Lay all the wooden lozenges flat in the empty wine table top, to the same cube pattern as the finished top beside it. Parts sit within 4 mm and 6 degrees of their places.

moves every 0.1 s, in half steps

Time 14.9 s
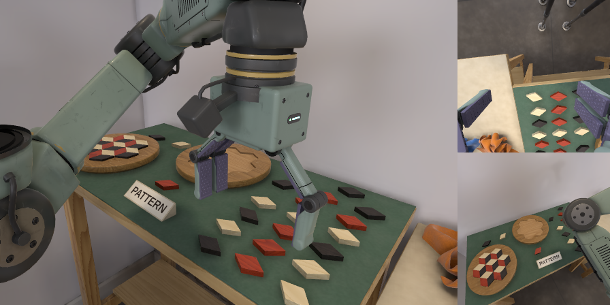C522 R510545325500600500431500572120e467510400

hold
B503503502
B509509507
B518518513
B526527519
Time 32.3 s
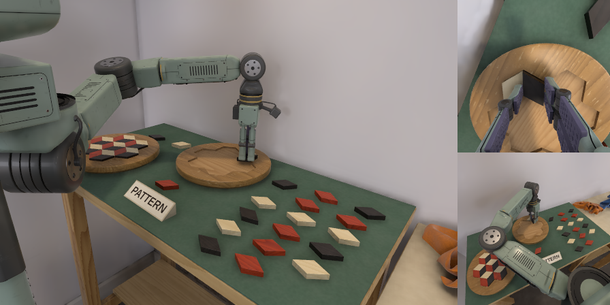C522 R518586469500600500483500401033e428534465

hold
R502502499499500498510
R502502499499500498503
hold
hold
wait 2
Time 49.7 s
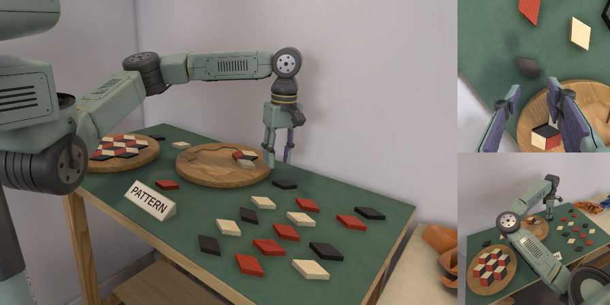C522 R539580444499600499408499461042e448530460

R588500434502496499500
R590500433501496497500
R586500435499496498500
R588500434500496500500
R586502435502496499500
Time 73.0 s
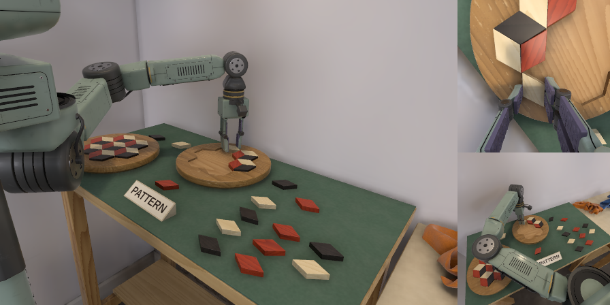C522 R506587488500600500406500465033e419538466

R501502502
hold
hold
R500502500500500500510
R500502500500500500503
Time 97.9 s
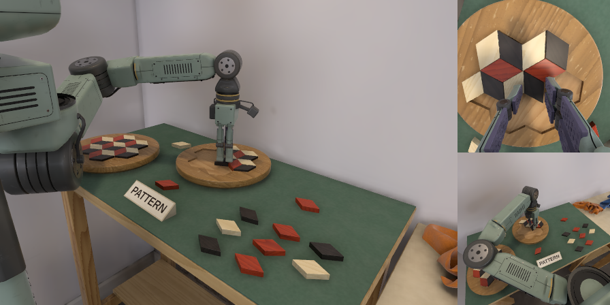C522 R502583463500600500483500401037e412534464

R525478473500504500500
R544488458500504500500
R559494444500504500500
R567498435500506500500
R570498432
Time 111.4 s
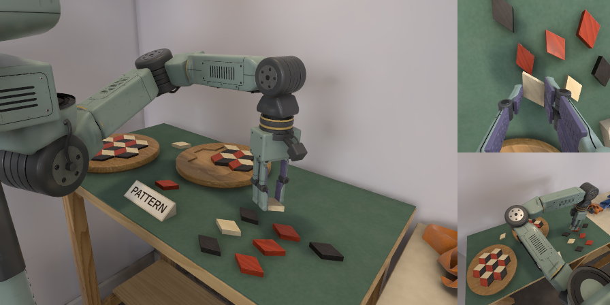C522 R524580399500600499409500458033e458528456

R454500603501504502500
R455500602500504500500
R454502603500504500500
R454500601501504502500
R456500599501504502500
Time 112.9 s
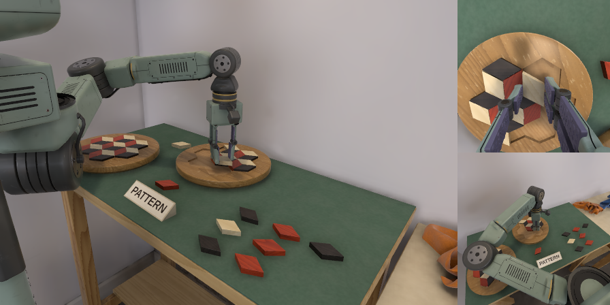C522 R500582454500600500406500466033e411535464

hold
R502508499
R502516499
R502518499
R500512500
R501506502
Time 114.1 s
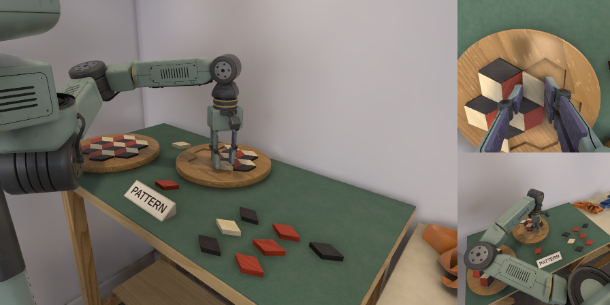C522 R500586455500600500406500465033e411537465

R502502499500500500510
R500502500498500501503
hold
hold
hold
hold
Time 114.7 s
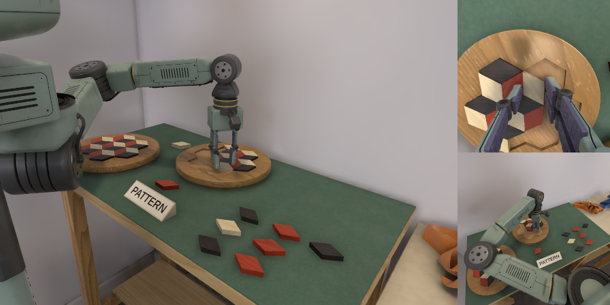C522 R500586454500600500406500465037e412537465

R500488500
R502476496500500500506
R509472484
R520478469500498500500
R535488448
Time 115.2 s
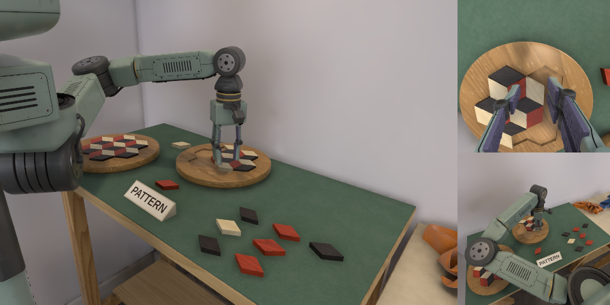C522 R503581450500600500406500465043e414534464

R547494427
R554498415500498500500
R556500412
R555500410
R555500410
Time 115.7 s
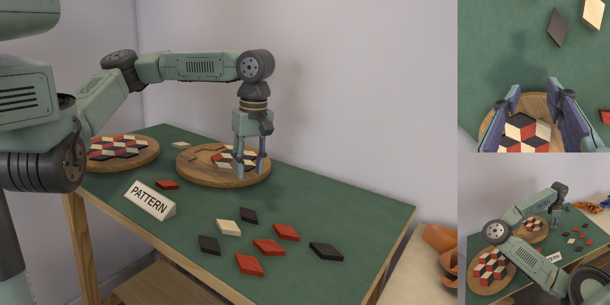C522 R518580427499600500407499464042e434530463

R556500412499498498500
R558500410
R558500410500498500500
R556498412500498500500
R555500410
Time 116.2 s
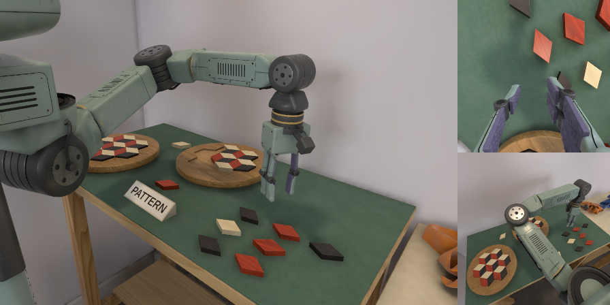C522 R533580402499600500408499462043e457526455

R555500413499498498500
R556504412
R555508413
R550514420
R544518432499498498500
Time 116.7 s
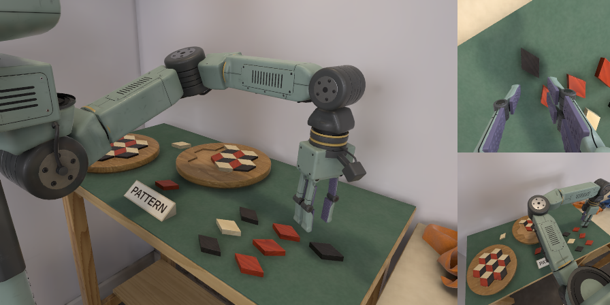C522 R547582380499600500408499461043e479525441

R531518450
R521512467
R510506486
R502502496
hold
hold
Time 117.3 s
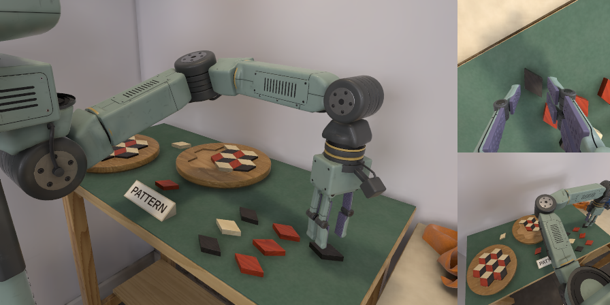C522 R551585374500600500408499460043e485526436

R500518500
R502536499
R502536499
R500526500
R498514501
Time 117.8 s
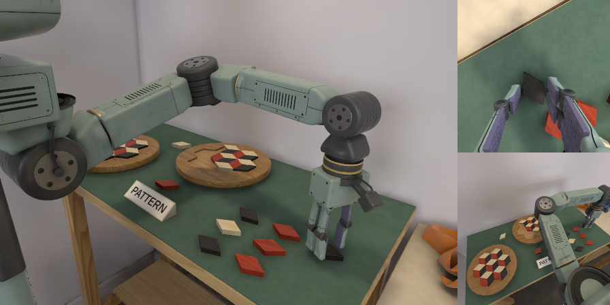C522 R551591373500600499408499460043e486529436

hold
hold
R500500500500500500483
hold
hold
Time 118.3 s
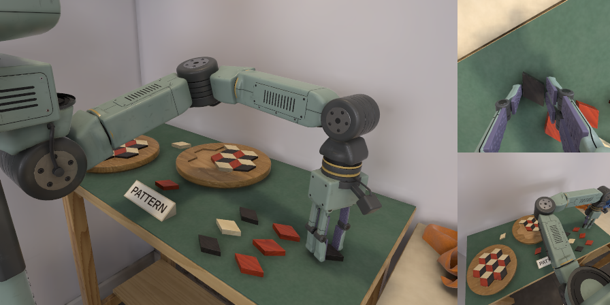C522 R551592374500600499408500460035e486530437

hold
hold
hold
hold
hold
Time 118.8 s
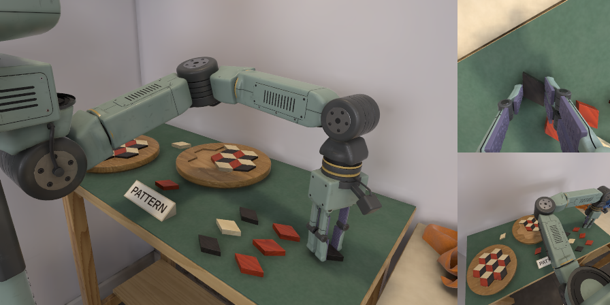C522 R551592374500600499408499460033e486530437

R500480500
R498462501500498500500
R490454514500490500500
R478456532500478500500
R460466556500470500500
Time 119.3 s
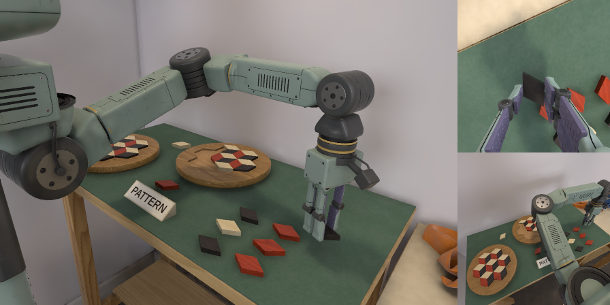C522 R548582378500600499413500451033e482525438

R445478573500470500500
R437488586501468502500
R433496591501466502500e415510560
R433500591501466502500e416534561
R435500590499468503500
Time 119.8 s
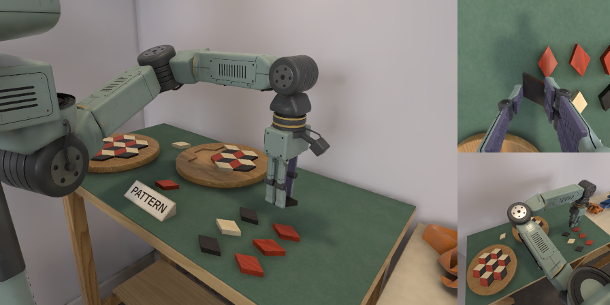C522 R531580401501600500432500427033e460525454

R435500590499468503500
R433500591501468502500
R434500588500468500500
R433502591500468500500
R433502591501468502500
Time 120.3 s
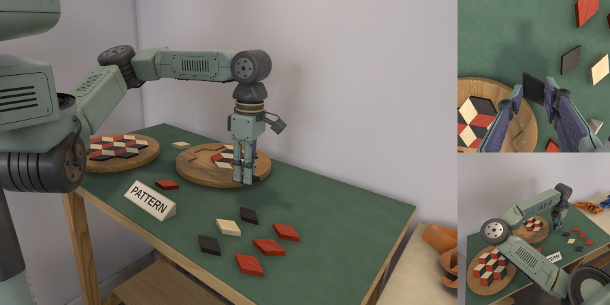C522 R513580426501600499457500410033e433527462

R434500588501468502500
R441502581501468502500
R449504571501470502500
R462506552501478502500
R476508533500484500500
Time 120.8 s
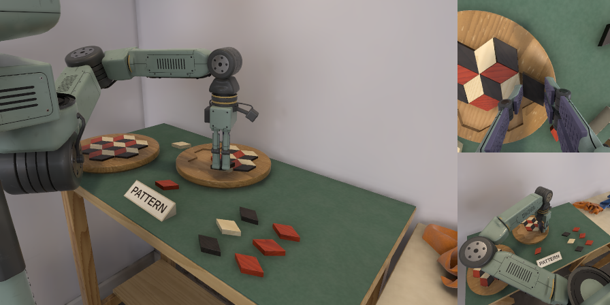C522 R499581444500600500481500402033e412528463

R488506515
hold
hold
hold
hold
R501508502
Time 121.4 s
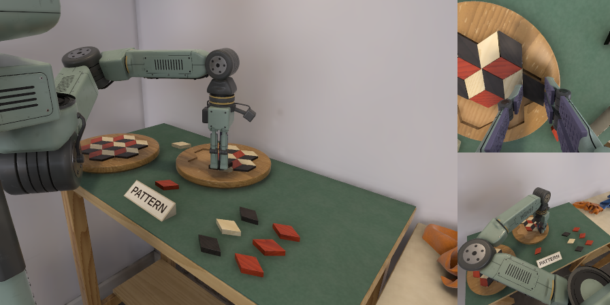C522 R499582445500600500483500401033e410529462

R503516501
R502516499
R500512500
R499506503
R502504506
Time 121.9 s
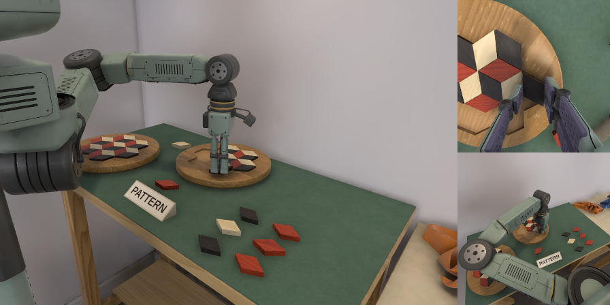C522 R499585445500600500483500401033e410530463

R502504506
R501506502
hold
R499502498
hold
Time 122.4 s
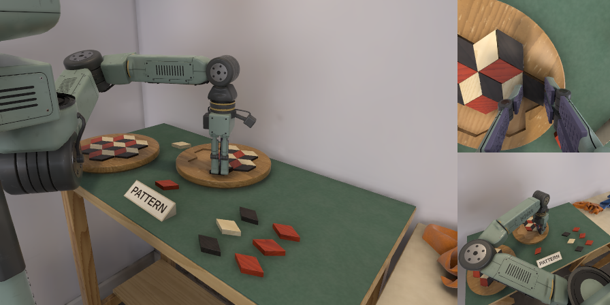C522 R499586446500600500483500401033e410531463

hold
hold
R500500500498500501510
R500500500498500501503
hold
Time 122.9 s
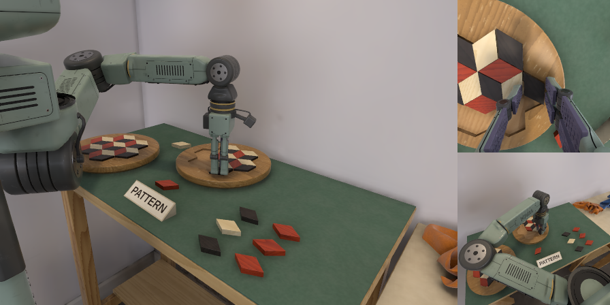C522 R499586446500600499483499401037e410531463

hold
hold
hold
R500488500
R502474496500500500505
R509472484
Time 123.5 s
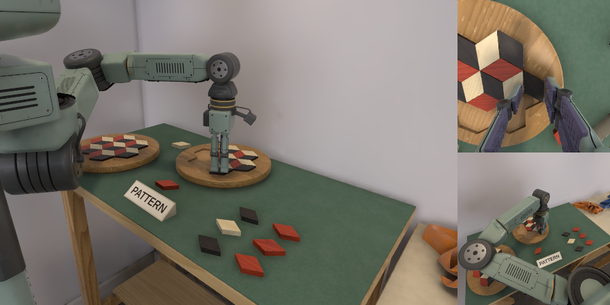C522 R499583446500600499483499401037e410529463

R519480471500502500500
R531488450
R541494432500502500500
R549498419
R551500418500502500500
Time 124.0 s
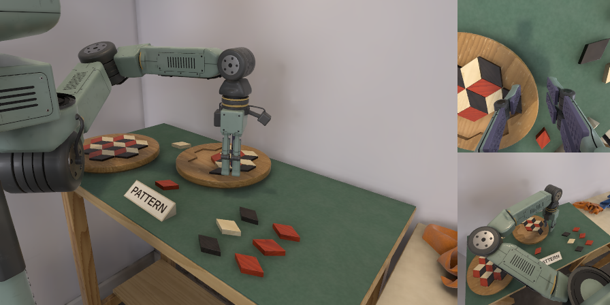C522 R508580431500600500482500402042e423525462

R553500414500504500500
R551500415e583492487
R551500415499502498500e586500485
R551500418499502498500e590522487
R553504414499504498500e595522480
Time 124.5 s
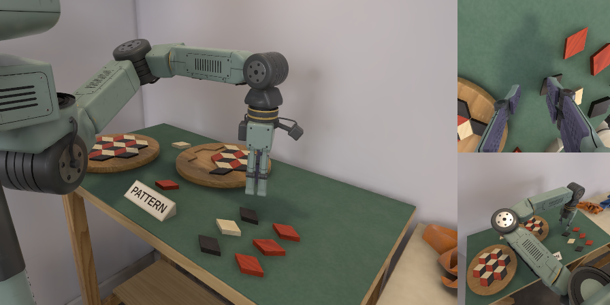C522 R522580408500600500479500402042e447524458

R551510418e586510471
R546514425500502500500
R539518436500502500500
R528518452
R518512469499502498500
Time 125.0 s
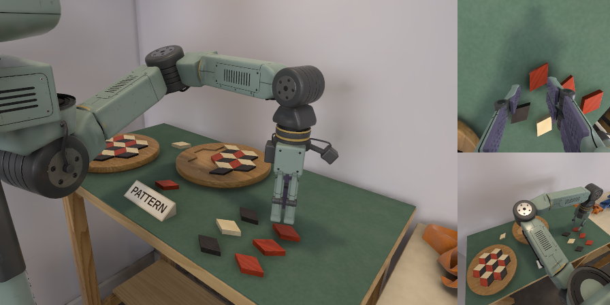C522 R533584390499600500477500403042e466525450

R509506484
hold
hold
hold
R501518502
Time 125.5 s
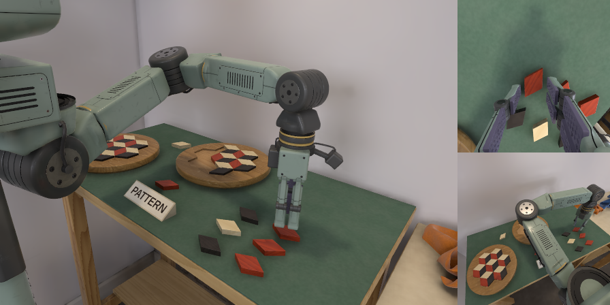C522 R534585388500600499476500403042e468526450

R503536501
R502538499
R500526500
R498512501
R500504500
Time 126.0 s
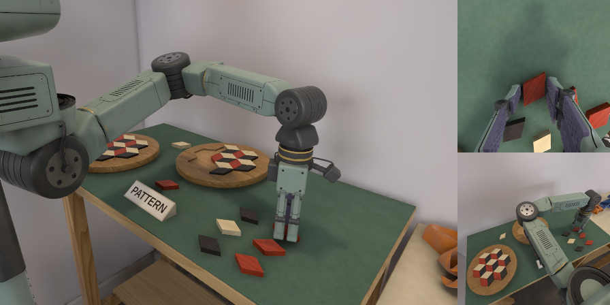C522 R534592388500600500476500403042e469529450

hold
R500500500500500500484
hold
R500500500
hold
hold
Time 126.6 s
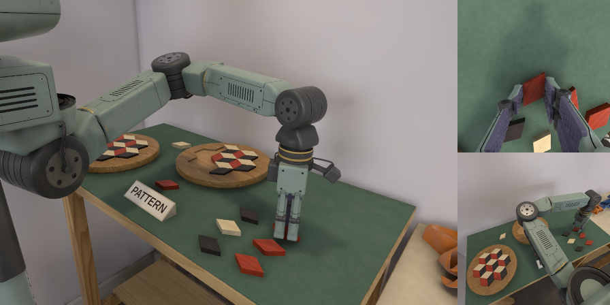C522 R534592388500600500476500403034e469529450

hold
R500500500500500500491
hold
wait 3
R500480500
R499462503500502500500
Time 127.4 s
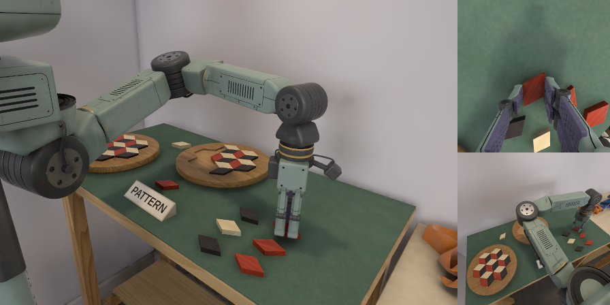C522 R534589388500600499476499403033e468528450

R494454516500508500500
R486458533500516500500
R477466559500522500500
R470478581500526500500
R465490591500526500500
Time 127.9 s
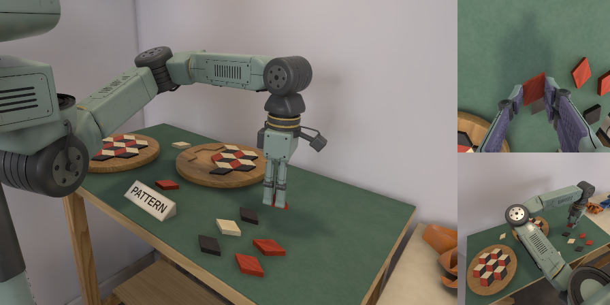C522 R529580402501600499459499409033e458527455

R463496595501526502500
R464498597501524502500
R465500596501524502500
R465502598501526502500
R464500597500526500500
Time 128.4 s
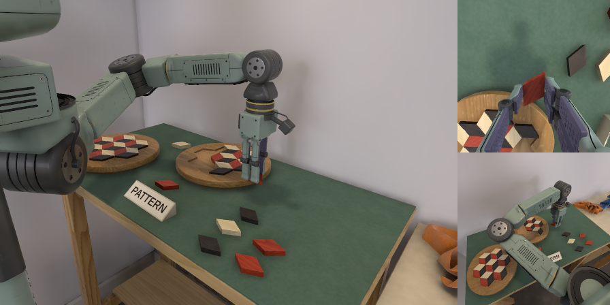C522 R519580429500600499439499421033e439532463

R462500598500526500500
R463500595503526501500e436494505
R462502598503526501500e442488500
R464500597501526502500e448502501
R464500597500526500500
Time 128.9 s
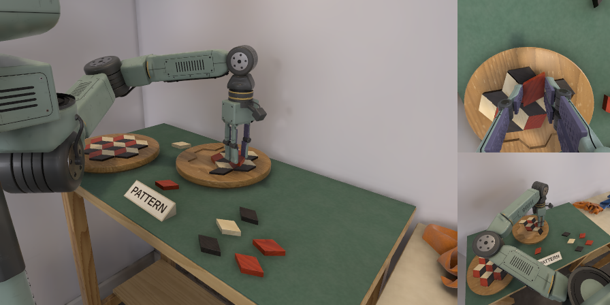C522 R509580455500600499422499438033e422534465

R464500597500526500500
R464500597502526499500e458488495
R464500594503526501500e466478492
R466500586503524501500
R473504574500522500500
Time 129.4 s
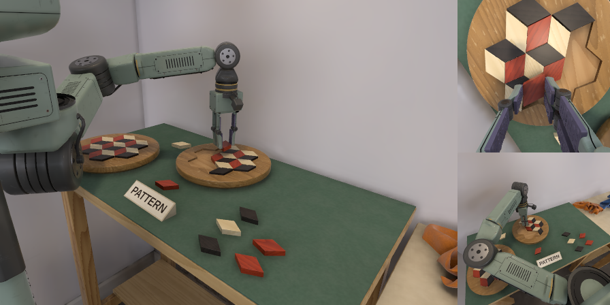C522 R500580479500600499409500458033e412534464

R480508557500518500500
R487508535501512502500
R494506516503508501500
hold
hold
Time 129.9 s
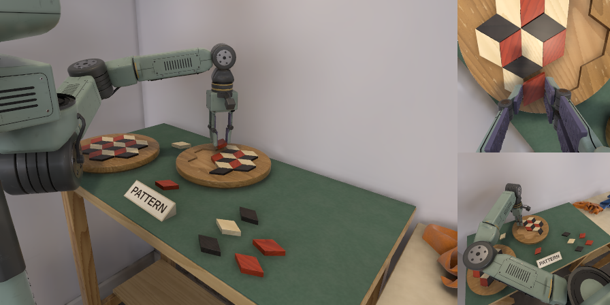C522 R497582486500600500406500466033e411536464

hold
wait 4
R501508497
R499516498
R499516498
R500512500
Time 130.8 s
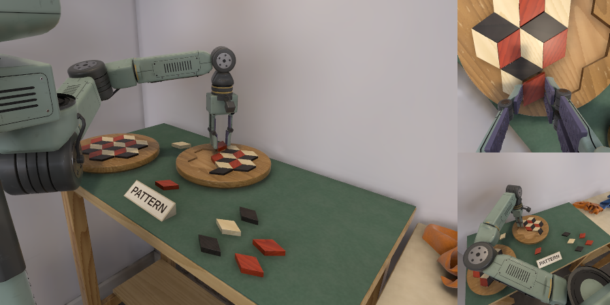C522 R497584486500600500406500466033e411537465

R505508497
R508504494
R507504496
R502504499
R498504501
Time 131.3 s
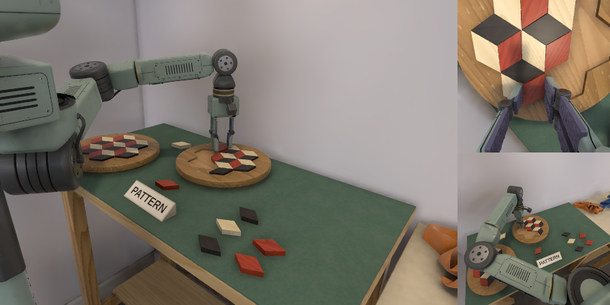C522 R498586485500600500406500466033e411538465

hold
hold
R500502500500500500510
R500502500500500500503
hold
